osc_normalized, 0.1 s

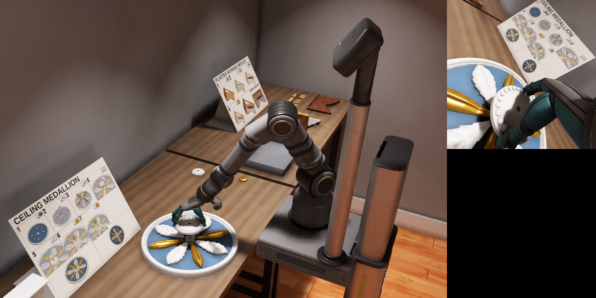R 435 166 90, 0 0 -100, 90 44 0, 81, tips 13 -12 102, 18 90 104, 4 88 105. Base. Camera -255 1358 1146, 38 -79 -48, -89 -45 4

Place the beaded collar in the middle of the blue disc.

[0.000, 0.000, 0.000, -0.013, 0.005, 0.006, -0.84, 0.000, 0.000, 0.000, 0.000, 0.000, 0.000, 0.000, 0.000, 0.000, 0.000, 0.000, 0.000]
